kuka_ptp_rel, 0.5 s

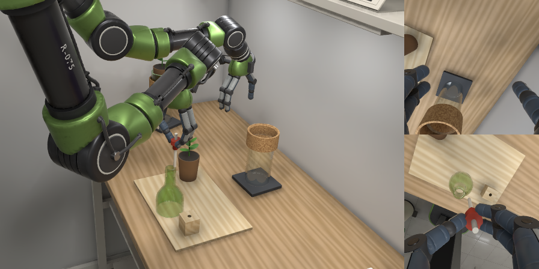R joints -33 10 97 38 -104 101, 422 70 241, 3 -5 -100, 54 -84 6, 10, tips 0 -13 143, 12 13 145, -12 15 146. L joints 3 31 61 -13 -54 -159, 717 274 212, 0 -1 -100, 94 35 0, 107, tips 0 63 145, 12 -62 147, -12 -62 147. Torso joints 842. Camera 47 -803 778, 40 78 -48, 90 -43 5

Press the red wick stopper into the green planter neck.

R: PTP_REL {A1 -1.41, A2 0.58, A3 -0.81, A4 -0.51, A5 1.65, A6 1.91}
R: GRIP(0.0)
R: SET_thumb({thumb_x 0.0, thumb_y 1.0, thumb_z -0.3})
R: SET_index({index_x 0.0, index_y -1.9, index_z -0.3})
R: SET_middle({middle_x 0.0, middle_y -1.7, middle_z -1.2})
L: GRIP(108.2)
